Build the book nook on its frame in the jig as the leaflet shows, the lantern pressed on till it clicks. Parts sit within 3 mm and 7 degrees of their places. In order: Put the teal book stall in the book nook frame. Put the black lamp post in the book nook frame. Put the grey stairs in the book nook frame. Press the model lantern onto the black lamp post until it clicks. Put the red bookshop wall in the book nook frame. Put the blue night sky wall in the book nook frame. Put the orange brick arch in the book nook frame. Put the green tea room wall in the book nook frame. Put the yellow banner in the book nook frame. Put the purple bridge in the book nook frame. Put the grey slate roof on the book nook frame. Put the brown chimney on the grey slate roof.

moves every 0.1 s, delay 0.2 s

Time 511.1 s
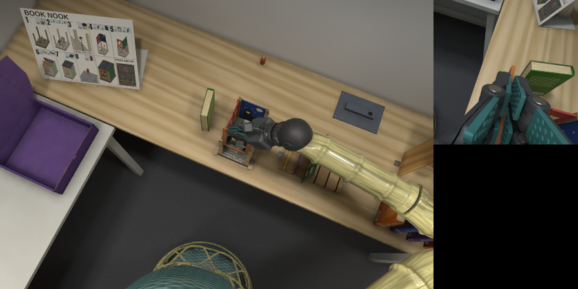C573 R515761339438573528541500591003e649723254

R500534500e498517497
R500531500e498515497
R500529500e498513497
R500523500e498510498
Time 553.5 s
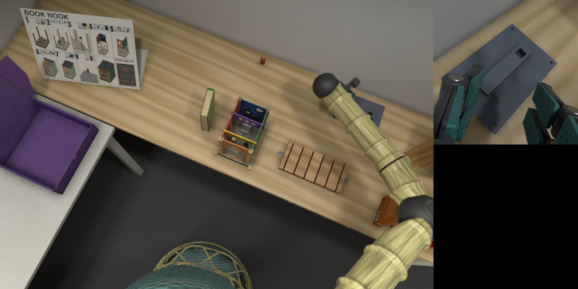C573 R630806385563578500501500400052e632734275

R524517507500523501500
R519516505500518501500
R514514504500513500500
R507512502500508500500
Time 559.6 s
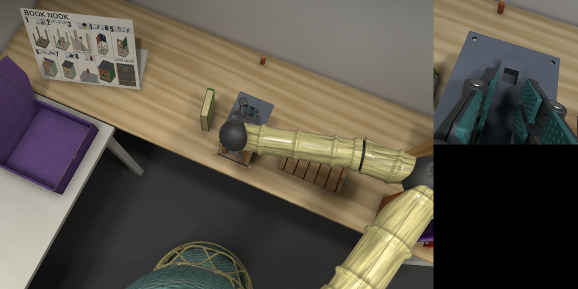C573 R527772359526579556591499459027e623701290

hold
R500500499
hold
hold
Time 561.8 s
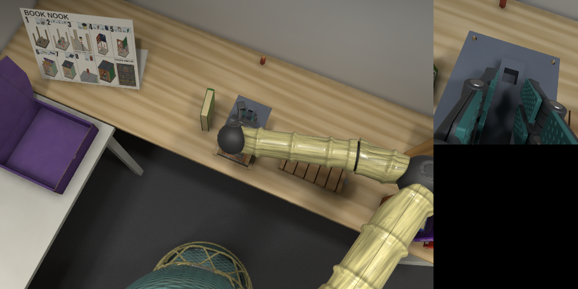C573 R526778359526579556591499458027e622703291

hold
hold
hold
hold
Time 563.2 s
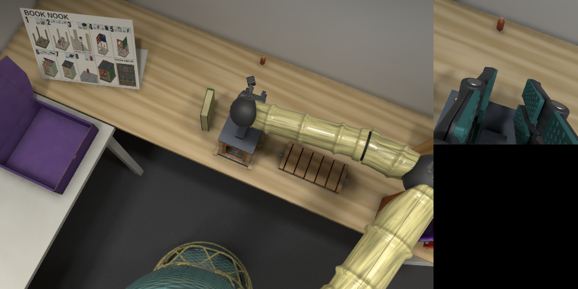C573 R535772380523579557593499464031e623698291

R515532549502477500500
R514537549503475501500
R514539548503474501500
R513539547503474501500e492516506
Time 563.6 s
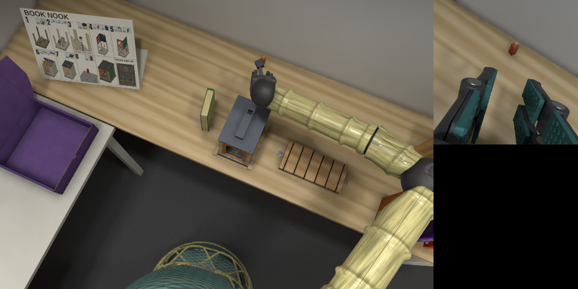C573 R543786405503578563600499497031e624704290

R512537544503475501500e484509514
R510530536502480501500e481501516
R507519527502486501500
R506516521502489501500
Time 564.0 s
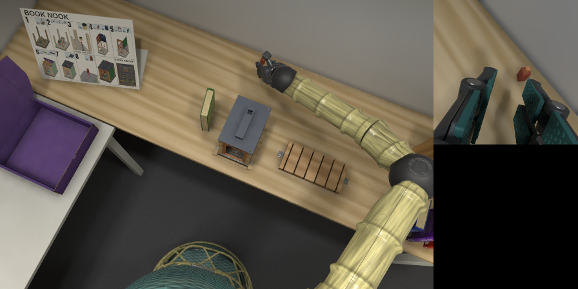C573 R548801423480576562595500531031e618707295

R506517519502489501500
R507517521502489500500e491535502
R506519522501489500500e488551501
R506519521501489500500e484552500
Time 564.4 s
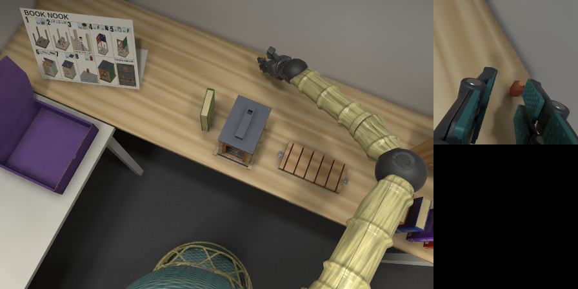C573 R551808433469575559588500547031e613716298

R506515517501491501500e483538502
R503510512501494501500
R501505506501497500500
hold
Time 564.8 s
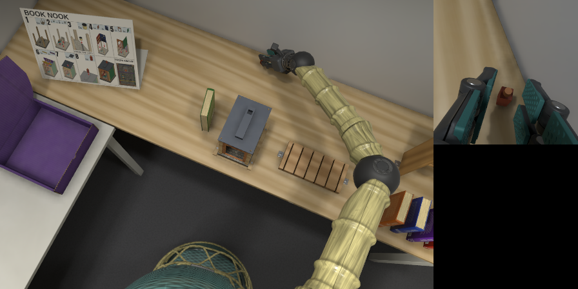C573 R554814440460574554581501558031e606733299

hold
hold
R499502501
R497505503
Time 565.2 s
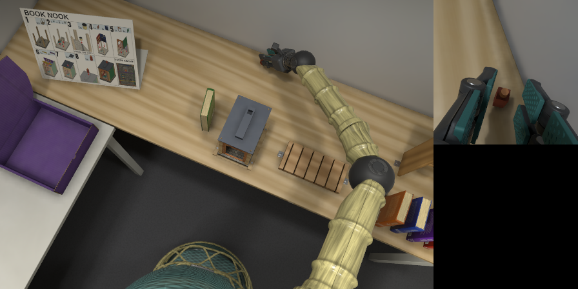C573 R554815441460574554581500559031e605733299

R494509506500499500500
R493512508
R493514509
R493512509501499500500
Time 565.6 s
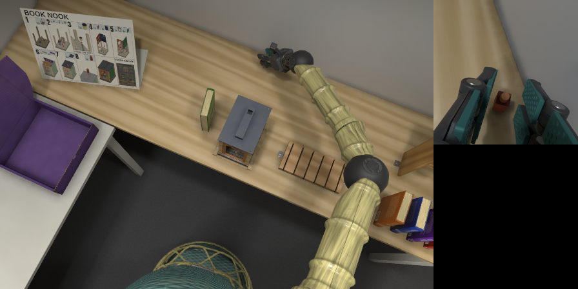C573 R552818443459574554580500560031e600737301

R495509507
R497507504
hold
hold
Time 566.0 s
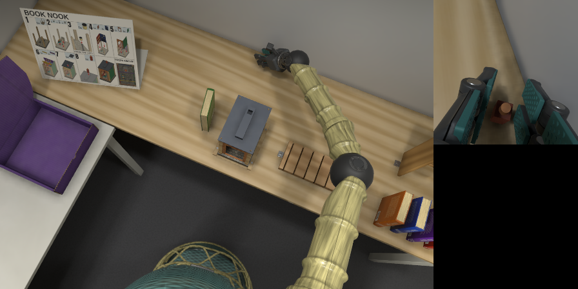C573 R550823446459574554579500561031e594741303

R499499500500500500469
hold
hold
R500500500
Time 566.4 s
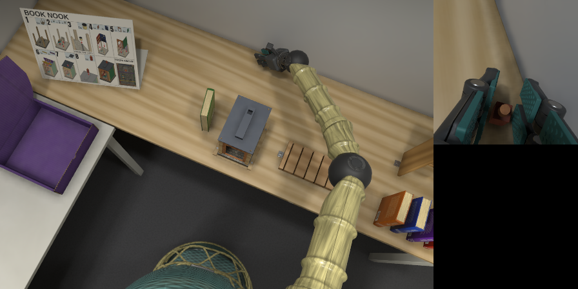C573 R549823446459573554579500561015e593741303

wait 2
R500497500
R501493499
R503484495
R505476492
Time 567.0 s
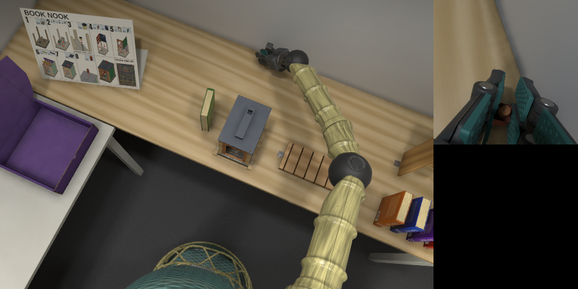C573 R550822446459574554579500561015e594740303

R509465487
R509459482500499500500
R508455474500497500500
R502456466499495500500
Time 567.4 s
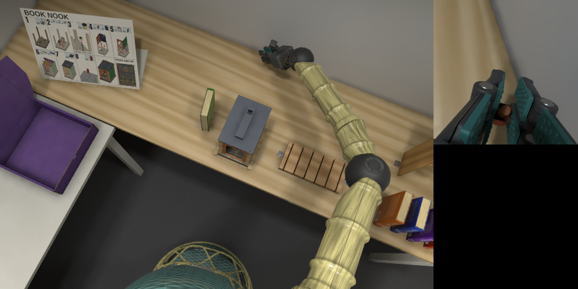C573 R553808441459573555580499560015e607730299

R496458460499493500500
R489463456499492501500
R484467451499490501500
R480470448499488500500
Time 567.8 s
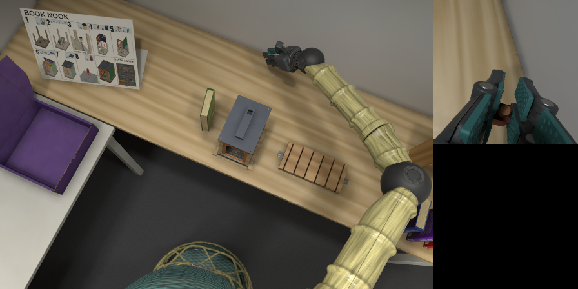C573 R551791424455573551575499567015e623717289

R478471447499488500500
R477471446499488501500
R477471446499488501500
R478471446499488500500
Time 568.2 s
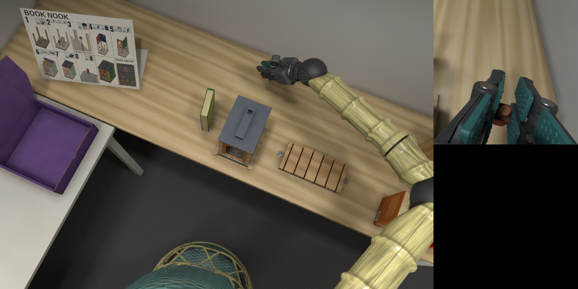C573 R543778402448574543563499578015e635709278

R479473448499488500500
R479477450499488500500
R482484456499490501500
R485492464499492501500
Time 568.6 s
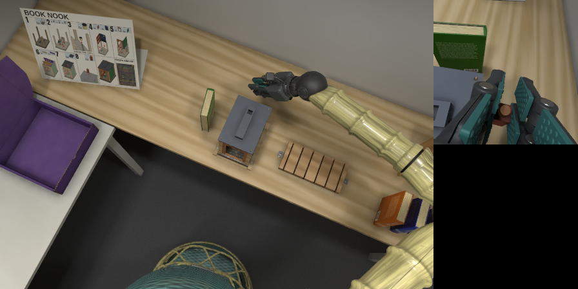C573 R534767380442574534550499587015e642703269

R489500475499494500500
R492505484500495500500
R496507492
R499506497
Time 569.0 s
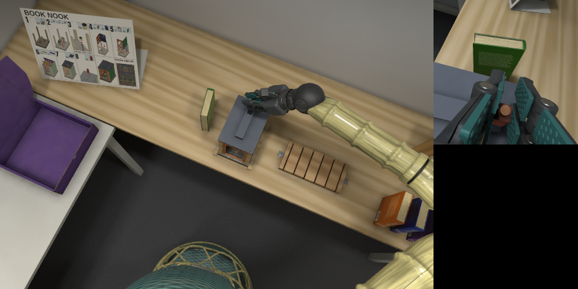C573 R529766368439574528541500591015e645703265

R500504499
hold
hold
hold
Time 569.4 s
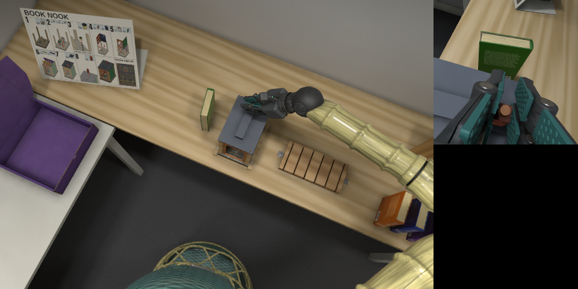C573 R529767367438574528541500591015e645704265

R499501500
R498502500
R498504500
R499504500
R499504500
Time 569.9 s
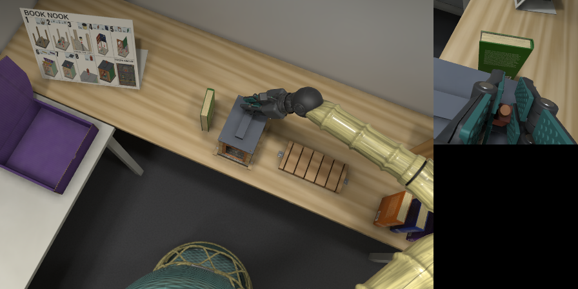C573 R528768367438574528541500591015e644704265

R500504500
R500504500
R499504500
R499504500
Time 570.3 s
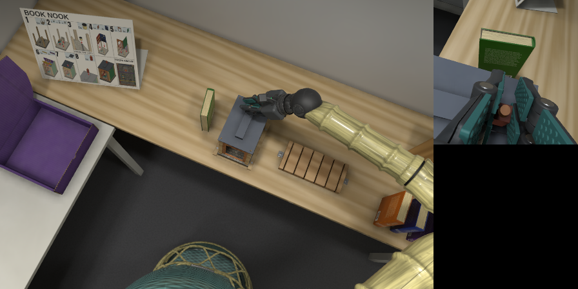C573 R528770367438574528541500591015e644705265

R499504500
R500504500
R500504500
R500504500
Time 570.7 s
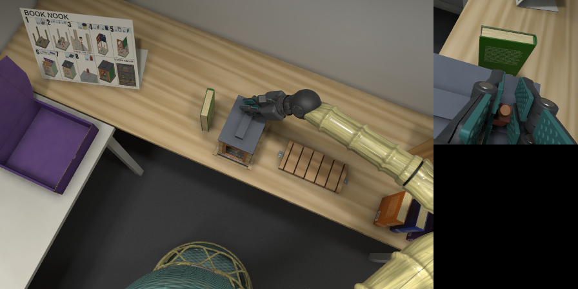C573 R528772367438574528541500591015e644706265

R499505500
R499504500
hold
hold
